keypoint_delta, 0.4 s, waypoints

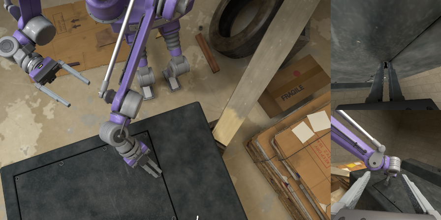R -269 684 255, 84 10 -54, -52 -15 -84, 80. L -29 881 23, 52 72 -45, 67 -1 74, 9. Camera 1622, 0 96 28, 100 0 0

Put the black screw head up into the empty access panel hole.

L500501500511500512489501488
